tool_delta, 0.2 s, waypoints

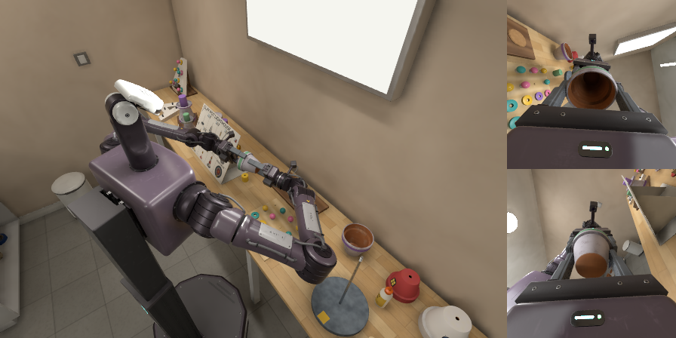R -29 733 814, -82 -9 57, 17 91 39, 66. L -60 729 837, 81 9 -58, -14 -93 -34, 86. Base. Camera 1034, -3 68 73, 100 4 0

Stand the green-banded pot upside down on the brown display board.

R500500500500500500491 L500500500500500500523 B500500500
